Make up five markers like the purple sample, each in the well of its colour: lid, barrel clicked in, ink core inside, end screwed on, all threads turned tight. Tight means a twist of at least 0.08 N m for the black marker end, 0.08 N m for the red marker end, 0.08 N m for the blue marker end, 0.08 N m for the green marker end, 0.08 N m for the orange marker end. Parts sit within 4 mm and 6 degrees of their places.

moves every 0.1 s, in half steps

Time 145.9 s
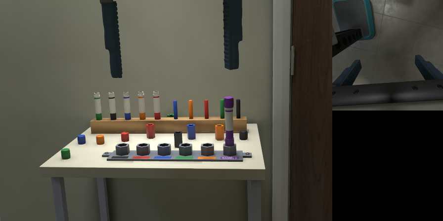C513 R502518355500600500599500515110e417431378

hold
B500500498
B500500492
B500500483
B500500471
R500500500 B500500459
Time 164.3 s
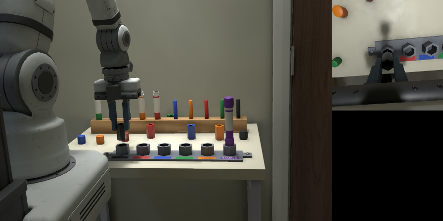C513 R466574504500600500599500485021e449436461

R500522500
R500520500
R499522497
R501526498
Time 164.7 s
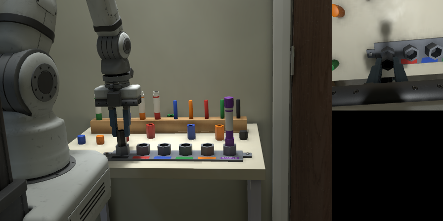C513 R466579504500600501599500485021e451438465

R500524500
R500520500
R500514500
R500510500
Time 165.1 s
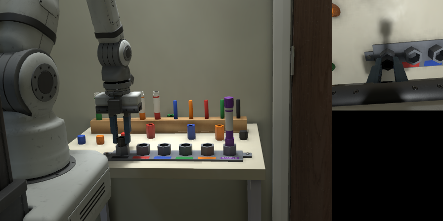C513 R466583504500600501599500485021e452440469

hold
hold
R500500500500500500510
hold
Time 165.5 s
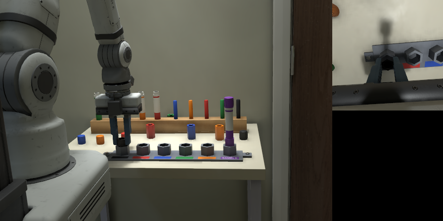C513 R466584504500600501599500485021e453441469

hold
hold
R500498500
R500484500
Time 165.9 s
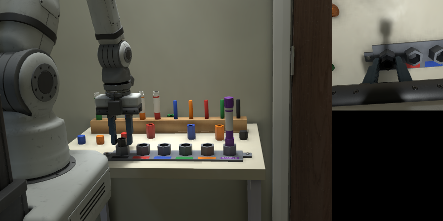C513 R467584504500600501599500485031e453441469

R502470501
R506458513
R513456532500502500506
R525462560500508500500
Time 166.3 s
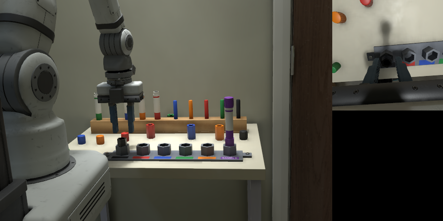C513 R468576508500600501599500484035e450438464

R535470580500514500500
R543480594499522502500
R546486598500528500500
R543496594500530500500
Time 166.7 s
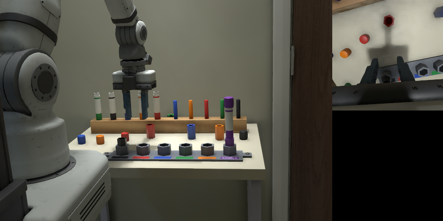C513 R477571527500600500595500468037e453441471

R539502589500530500500
R532510574500528500500
R526516558501524498500
R515518533501518498500
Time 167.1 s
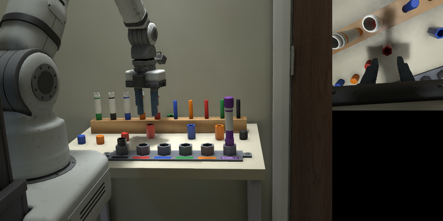C513 R483574541500600500588500452037e458448480

R507516519501512498500
hold
hold
hold
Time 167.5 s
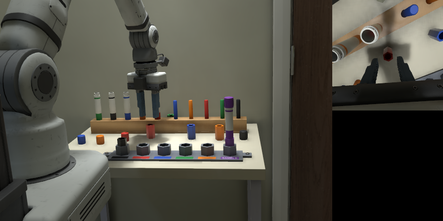C513 R483575542501600500586500448037e458450483

hold
hold
R501510498
R501520498499498502500
R501534498499496502500
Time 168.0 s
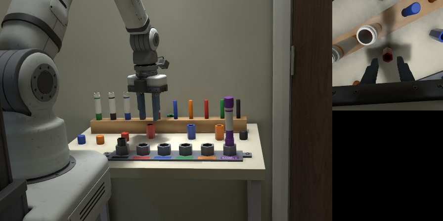C513 R483578542500600500586500449037e459451484

R502538501
R500534500
R500524500
R500514500
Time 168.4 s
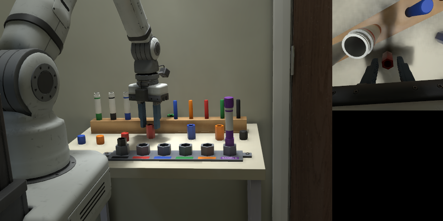C513 R483584542500600500587500450037e461454487

R498508499
R498504499
hold
hold
R503498499500500500480
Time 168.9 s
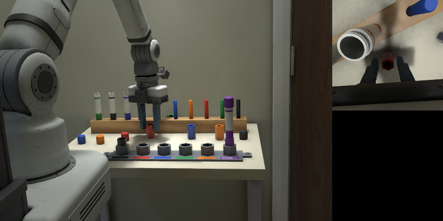C513 R483585542500600500587500450037e461455488

hold
R500500500
hold
hold
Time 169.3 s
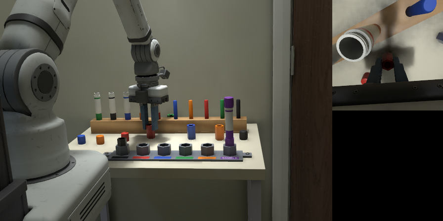C513 R483585542500600500587500450021e461455488

hold
R500492496
R501476491500500500495
R499460471500496500500
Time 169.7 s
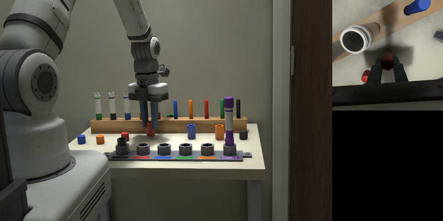C513 R483582541500600500587500450021e460454486

R494452440500490500500
R492454413500482500500
R491460396500476500500
R491468392500474500500
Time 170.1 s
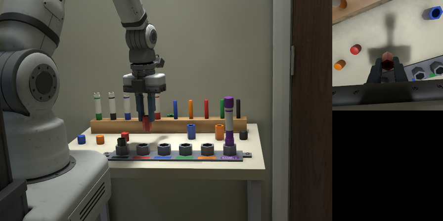C513 R482574523500600501593500462021e457444473

R491476392500472500500
R492488402498472499500
R493500419497474501500
R495510443497480501500
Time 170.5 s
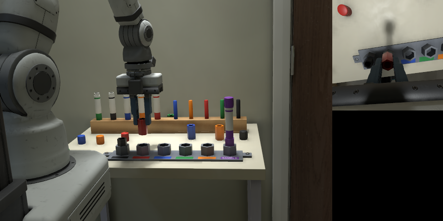C513 R480572505500600500598500480021e455437461

R498514466499486502500
R499512486500492500500
R500506496
hold
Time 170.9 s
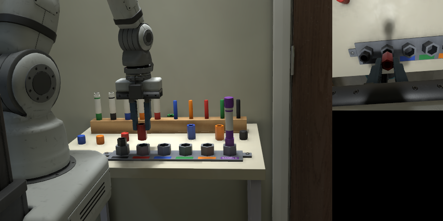C513 R480574502500600500599500485021e455437460

hold
hold
R500510500
R499518502
R500522500
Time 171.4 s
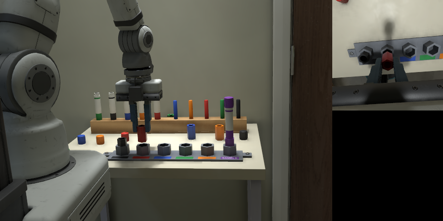C513 R480576502500600500599500485021e456438461

R500520500
R500522500
R500524500
R500524500
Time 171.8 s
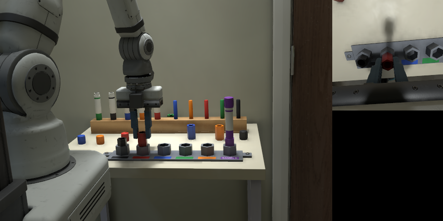C513 R480580502500600500599500484021e458440465

R500522500
R500516500
R500510500
hold
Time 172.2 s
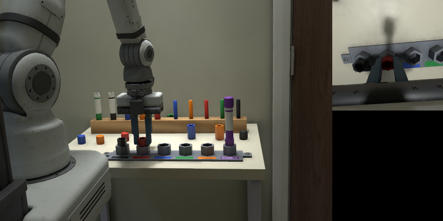C513 R480584502500600500599500484021e460442468

hold
R500500500500500500510
hold
hold
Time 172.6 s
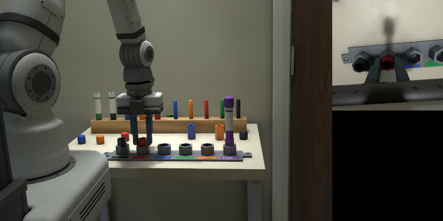C513 R480584502500600500599500484026e460442468

hold
R500498500
R500482500
R503464502
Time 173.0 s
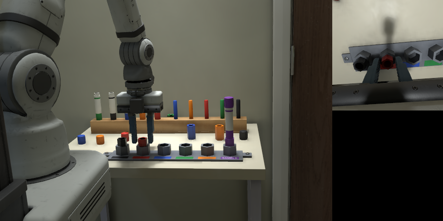C513 R480583502500600500599500484031e460441467

R517448515
R534442532500500500506
R556452555500494500500
R572466570500488500500
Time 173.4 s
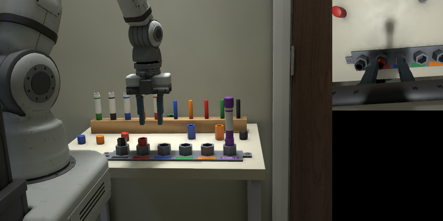C513 R488571510500600500599500487037e458439462

R580484579500480500500
R582492581500474500500
R580502577500472500500
R577510573501472498500
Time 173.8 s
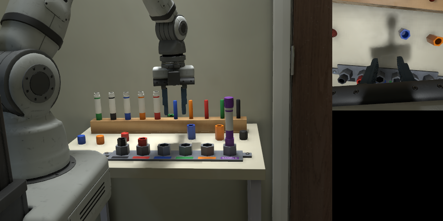C513 R504570525500600500600500504037e466445471

R565518563501474498500
R550522549501478498500
R529522529500484500500
R515518514500490500500
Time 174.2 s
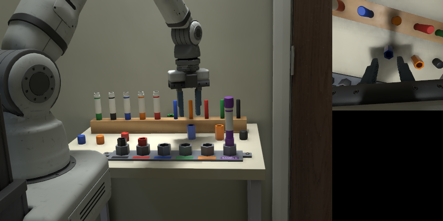C513 R513574534500600500598500518037e473453479

R504510505501494498500
hold
hold
R500500500
hold
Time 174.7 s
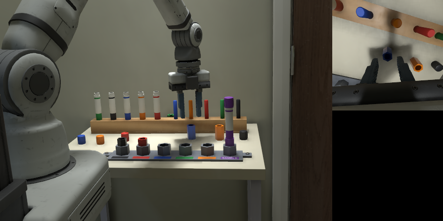C513 R514575535501600500598499520037e474454479

R501506498
R501514498
R501526498499502502500
R500536500
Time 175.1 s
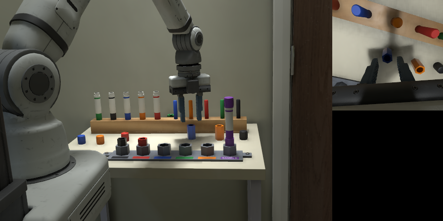C513 R514578534500600500598500520037e475455481

R500536500500502500500
R498530499
R498520499
R500512500
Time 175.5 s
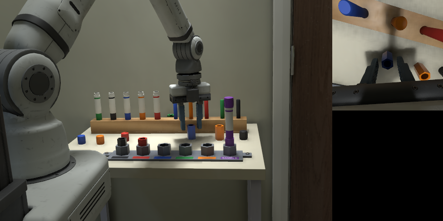C513 R514584534500600500598500519037e477459483

hold
hold
R500500500500500500480
hold
hold
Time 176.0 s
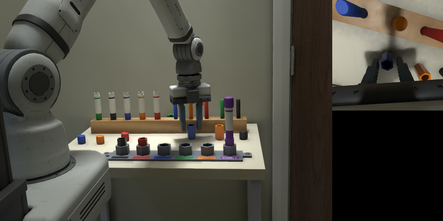C513 R514585535500600500598500519030e477459483

hold
hold
hold
R498496499
R496484495500500500495
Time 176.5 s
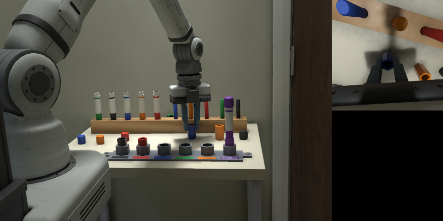C513 R514585535500600500598500519021e477459483

R492468486500502500500
R479456461500506500500
R465452434500512500500
R452456414500520500500
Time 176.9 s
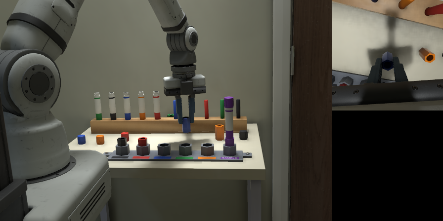C513 R509576525501600500599499513021e472451477

R447462407500524500500
R447472407499526502500
R450482409499526502500
R457494420499526502500
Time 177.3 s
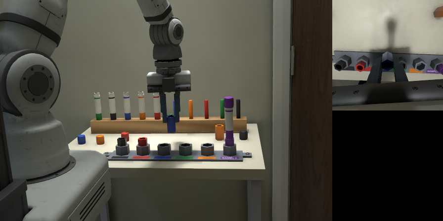C513 R498571507500600501600500495021e464441463

R464504436500522500500
R477512460498516499500
R488516481498510499500
R496512495
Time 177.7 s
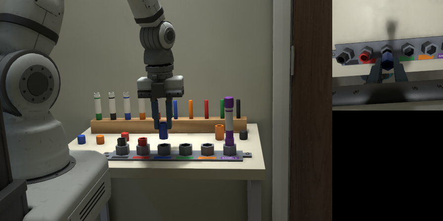C513 R494574500501600500599499485021e462438459

R498504499499502502500
hold
hold
hold
R500510500
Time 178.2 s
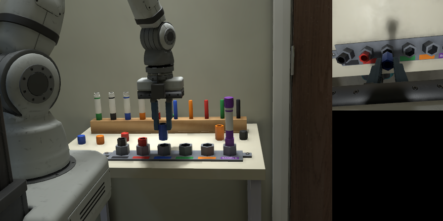C513 R494574500500600500599500484021e462439460

R501518498503500499500
R500522500
R500518500
R500522500
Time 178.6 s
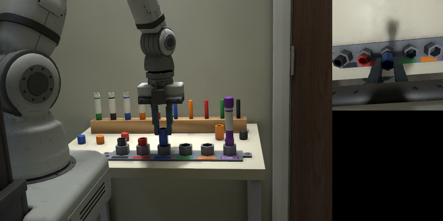C513 R494578500500600501599500484021e464440462

R500526500
R500526500
R500520500
R500514500
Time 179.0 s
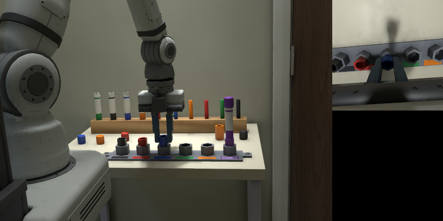C513 R494583500500600501599500484021e467443465

R500508500
R500504500
hold
hold
R500500500500500500510
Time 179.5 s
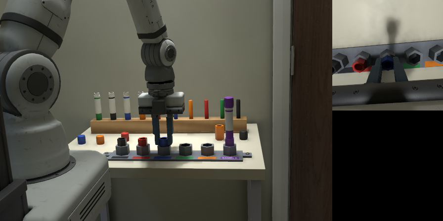C513 R494584500500600501599500484021e467443466

hold
hold
hold
hold
hold
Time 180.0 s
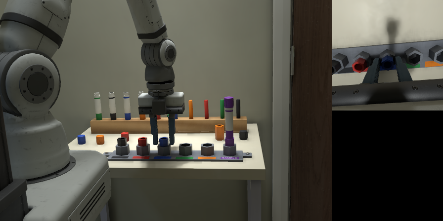C513 R494584500500600501599500484031e467443466

R500492500
R500476500
R500450507
R503426523
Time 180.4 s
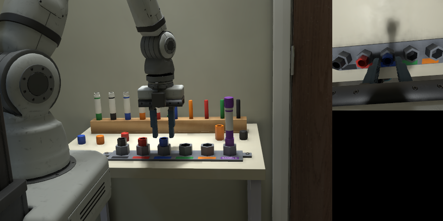C513 R494579500500600501599500484031e465441463

R503416544500500500506
R504418566
R506430583
R507438593
